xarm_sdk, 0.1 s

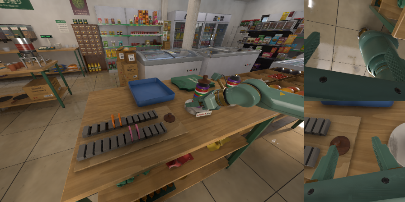R 540 -356 136, 75 30 -59, 38 -92 1, 57. L 433 378 230, -1 0 -100, 0 -100 0, 110. Base. Head -20 34. Camera 219 -30 420, 78 -28 -56, -34 -94 0
right.set_servo_cartesian([540.5, -355.6, 136.5, 178.6, -54.1, 23.5])
right.set_gripper_position(442)
left.set_servo_cartesian([432.9, 378.3, 229.8, 179.9, 0.4, 0.0])
left.set_gripper_position(850)
base.move(0.0, 0.0, 0.0)
head.move(-19.7, 33.9)

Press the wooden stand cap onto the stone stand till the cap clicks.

right.set_servo_cartesian([546.1, -312.5, 112.8, 180.0, -53.2, 28.9])
base.move(-0.2, 0.0, 0.0)
